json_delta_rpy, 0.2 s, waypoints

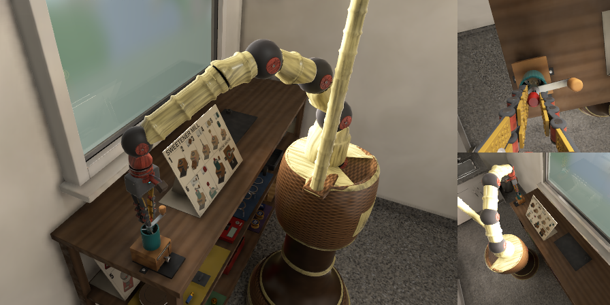R 311 674 1021, 0 -1 -100, 5 -100 1, 18. Base. Camera -338 1153 1823, 48 -66 -58, -79 -61 4

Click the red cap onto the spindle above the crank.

{"arm": {"position": {"x": 0.3, "y": 0.1, "z": -6.9}, "grip": 0.07}, "base": {"forward": 0.1, "left": -0.1, "turn_left": 0.0}}
